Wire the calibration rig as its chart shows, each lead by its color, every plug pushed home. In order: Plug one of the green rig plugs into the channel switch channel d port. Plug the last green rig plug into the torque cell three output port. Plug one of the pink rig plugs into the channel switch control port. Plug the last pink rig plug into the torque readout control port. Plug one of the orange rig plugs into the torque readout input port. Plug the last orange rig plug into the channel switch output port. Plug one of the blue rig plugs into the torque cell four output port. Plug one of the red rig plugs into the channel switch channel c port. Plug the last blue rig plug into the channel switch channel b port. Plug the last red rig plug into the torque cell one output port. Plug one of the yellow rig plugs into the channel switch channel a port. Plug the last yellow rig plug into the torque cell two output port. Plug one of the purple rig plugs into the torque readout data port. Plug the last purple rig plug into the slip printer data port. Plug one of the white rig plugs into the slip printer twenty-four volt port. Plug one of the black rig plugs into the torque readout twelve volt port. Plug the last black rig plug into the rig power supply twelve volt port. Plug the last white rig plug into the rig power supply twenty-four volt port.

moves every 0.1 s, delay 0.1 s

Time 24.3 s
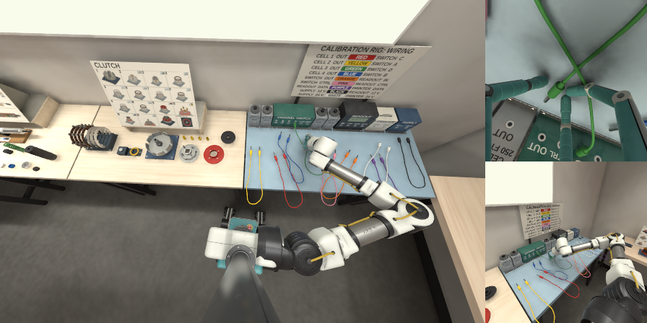C568 R598724372509585552401500517020t500466700i505504699m492504699e637642258

Rt500512500
Rt500512500
Rt500512500
Rt500507497i494494497m510494496
Rt500521491i476483488m528483486
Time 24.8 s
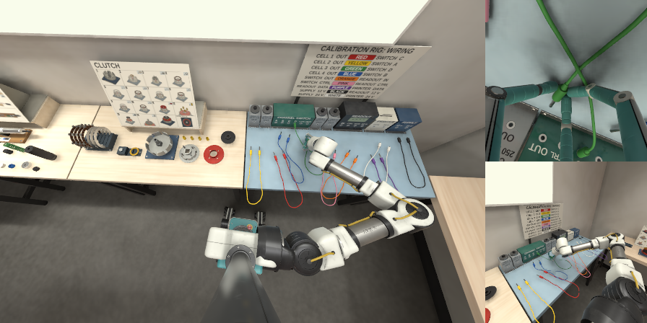C568 R598724372509585552401500517011t500481700i505506698m492505700e637642258

Rt500533485i462475477m541475475
Rt500535485i461475475m542475474
R498498496t500536484i460474473m543474472
R497494492
R496488488500499499500
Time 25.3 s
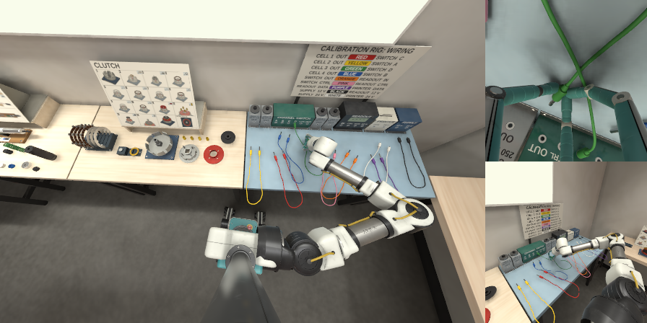C568 R598724372509585552401500517006t500483698i502504698m496504699e637643257

R495481485500498498500t500533487i463476477m540476475
R495474486500496497500t500525491i472480484m531481482
R497467490500495497500
R503462499500495497500
R511461510499494497500i471480483
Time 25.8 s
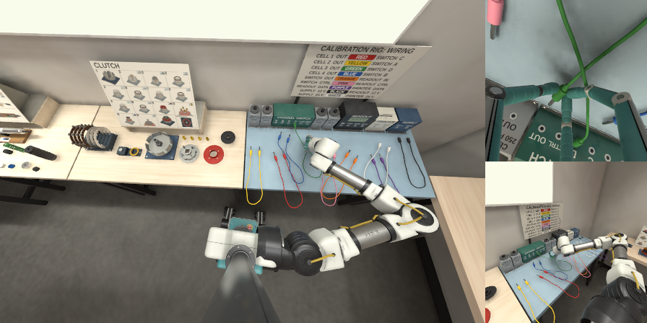C568 R597717367509585552401502514006t500483698i502505698m495504699e638642253

R522469522499494497500e498488503
R532480533499494497500e496488511
R536495537500495497500e495492515
R534509536500495496500
R526519530500495496500
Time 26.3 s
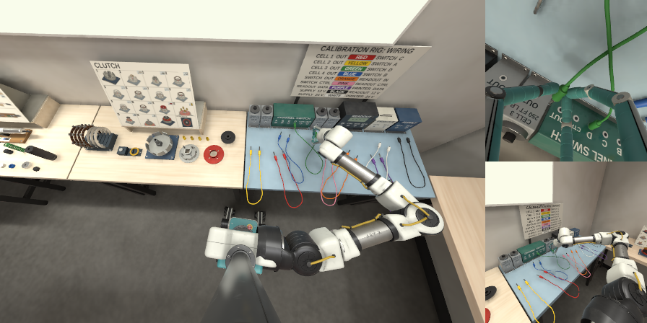C568 R606707376508585552400506506006t500483698i502505698m495504699e637637255

R516523521500495496500
R507519512500496497500t500527490i469479482m534479481
R502511505t500525491i471480483m532481482
hold
hold
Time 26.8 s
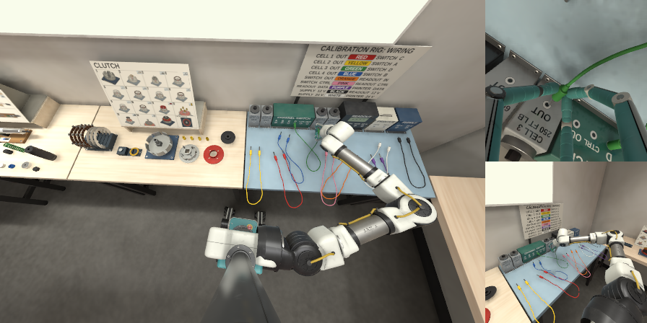C568 R613715385509585552401510500006t500483698i502505698m495504699e635638260

R499499499
hold
R499499499501500500500
R498499500502501500500
R497499502503502500500
R498499504
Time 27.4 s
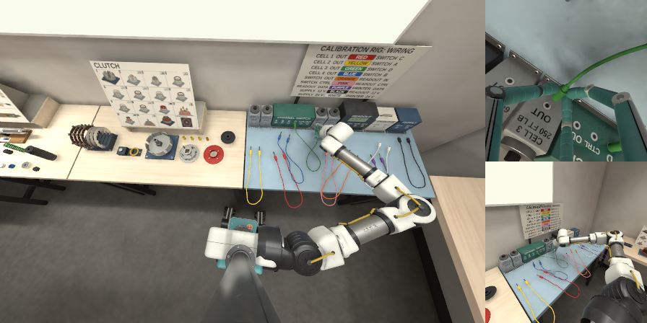C568 R613715385509584553401511500006t500483698i502505698m495504699e636639260

R499498506
R499498506501501500500
R499498507
R499498506
R499498507
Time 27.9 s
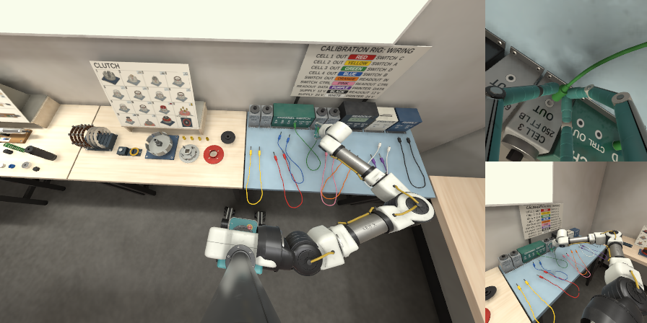C568 R613715388510583555401510502006t500483698i502505698m495504699e635639262

R499498506
R499498507
R499498507
R499498508t500529489i467478480m536478479
R499498509t500532487i463476476m539476475
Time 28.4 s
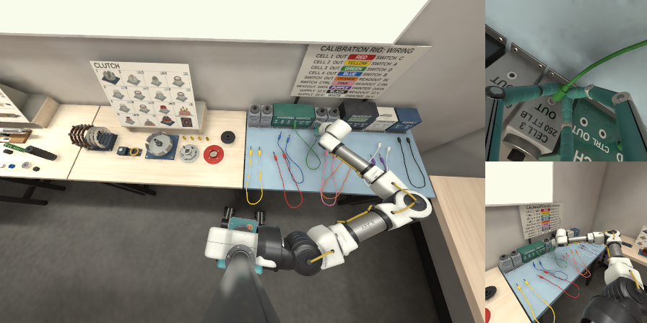C568 R613715390510583555401510502006t500483698i503505698m496504699e634639265

R499499509t500536484i459474472m543474471
R499498509t500535485i460474473
R499498510
R498498511
R498498513e495495510
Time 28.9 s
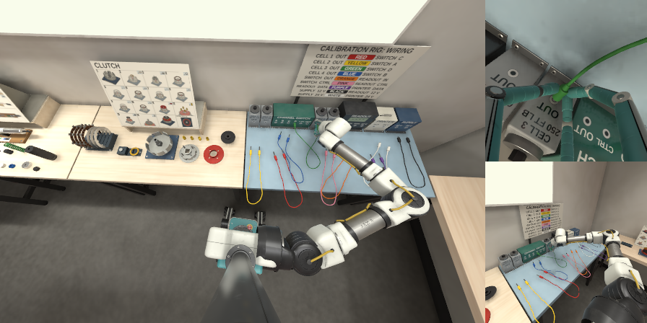C568 R613715393510583554401510503005t500484698i503504698m497504699e633639268

R498498514t500535485e495496510
R498498514
hold
R498498507
hold
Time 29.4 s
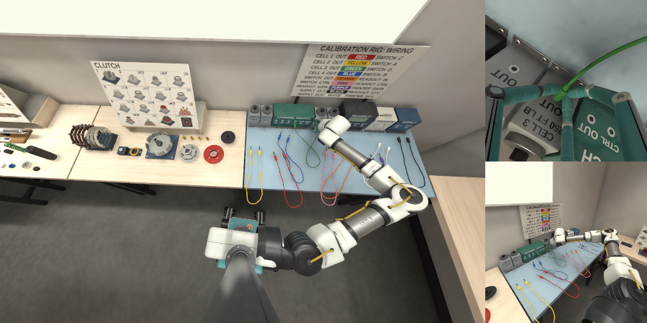C568 R613715396510583554401510503005t500484698i503504698m497504699e632637270

hold
hold
R497498500
R497498494
R497498493
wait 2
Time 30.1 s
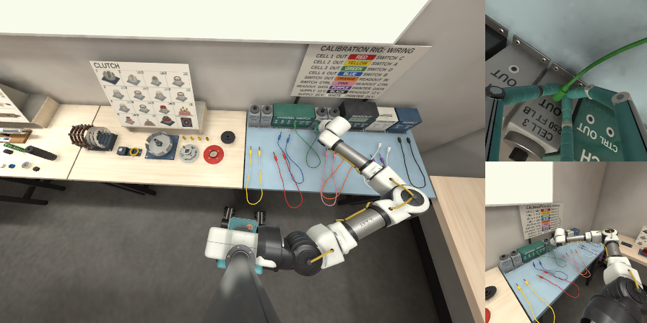C568 R613715394510583555401511502005t500483698i503504698m496504699e632637268

hold
Rt500505497i490491495m513491494
Rt500487500i505500502m497501501
Rt500488499i505500501m497501500
Rt500487499m498502500
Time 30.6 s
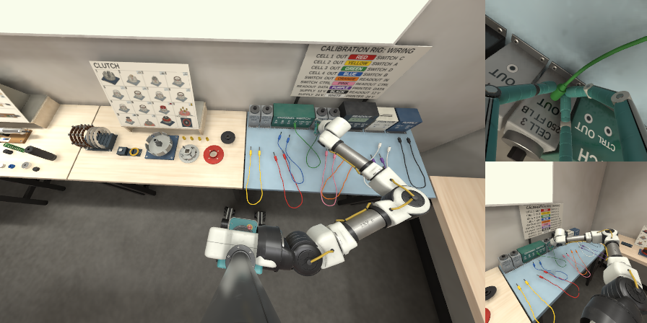C568 R612715393510583555401510502012t500476697i505503699m494503700e633638267

Rt500489500
Rt500495501
Rt500499502
hold
Rt500501501
hold
Rt500501500
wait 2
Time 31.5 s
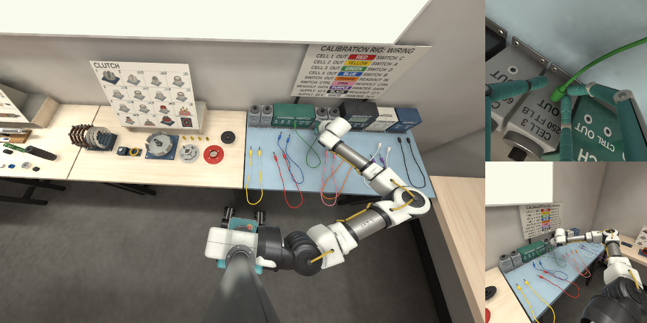C568 R613715393510583555401510502022t500465699i507504699m493504699e633638267

R499490493
R499481485
R501474472500502501500
R503473460500503502500
R508480448499505503500t500499500
R511486440499506503500
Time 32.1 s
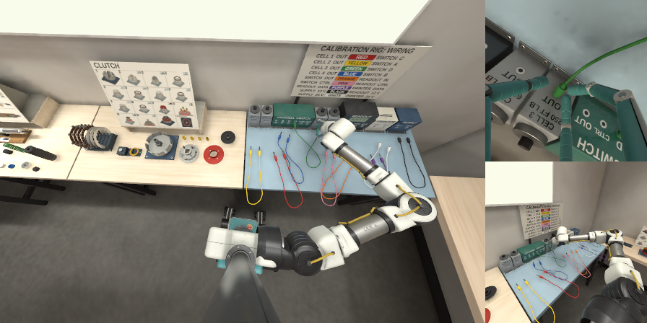C568 R614709386510583555401510504022t500465699i507504699m493504699e636637260

R514494435499506504500
R514501435499506504500
R513508439499506504500
R511514447499506504500
R508519461499506504500
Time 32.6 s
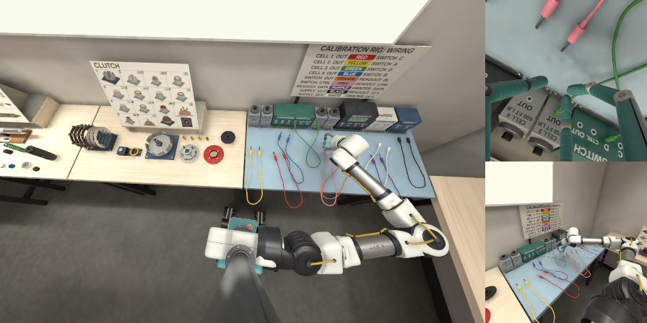C568 R619707363510584554401504512022t500464699i507504699m493504699e641644237

R505521475499505503500
R502516487499504502500
hold
hold
hold
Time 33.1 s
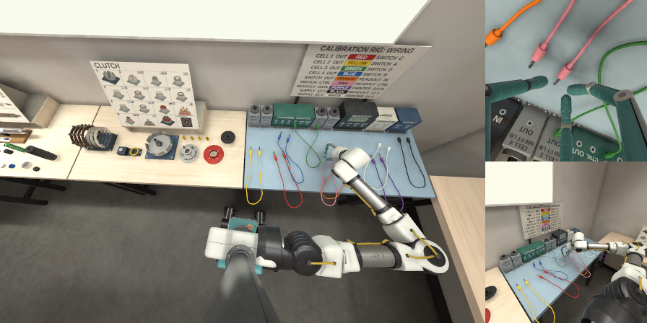C568 R621714352510585552402501518022t500464699i507504699m493504699e641649227

R499499499
hold
R499505499
R499515499501499501500
R499523499
R499524499
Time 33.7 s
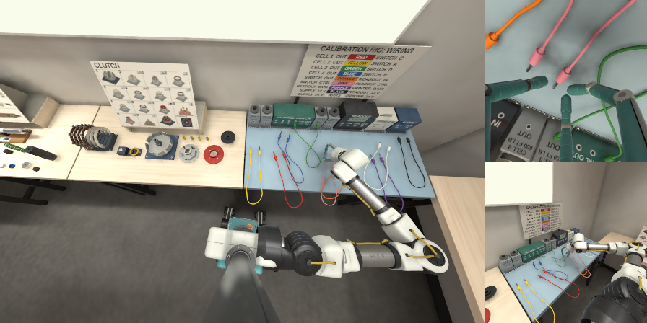C568 R622717352510585552402500518022t500464699i507504699m493504699e641649227

R498520499
R498516499
R498510499
hold
R499503499t500500501i503501502
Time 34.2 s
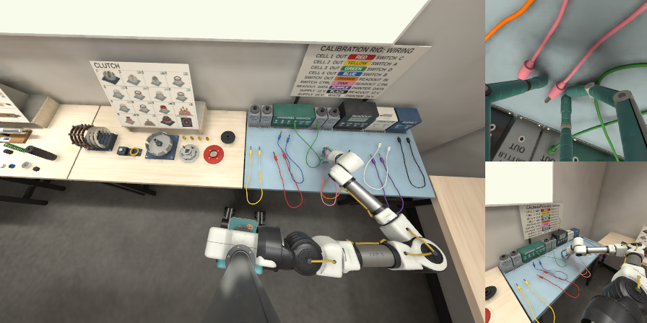C568 R621724352509585553402500518021t500464699i505503698m493504699e641650227

Ri507502504
Ri510503505
Ri512503505
Rt500503500i504501501
Rt500509500
Rt500513500
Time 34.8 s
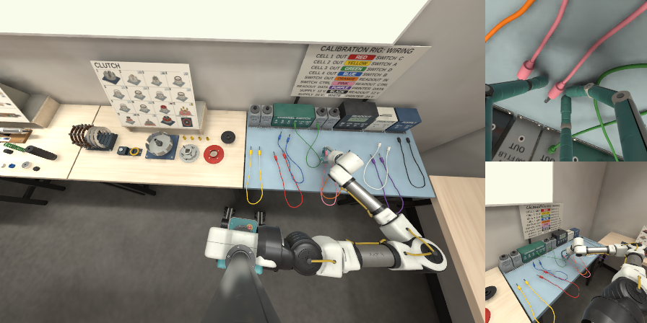C568 R622724352509584553402500518020t500465700i504503698m492504699e642650227

Rt500513500
Rt500513500
Rt500513499
Rt500506498i496496499m507496498
Rt500518493i478486489m524486488
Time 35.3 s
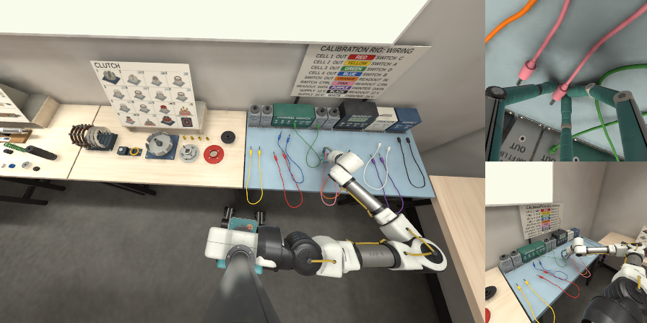C568 R622724352510584553402500518011t500481700i505505698m493505699e642650227

Rt500530487i464477478m538477477
Rt500534485i461475474m540476474
R498500499t500535485i461475474m541476473
R498493499
R497483500
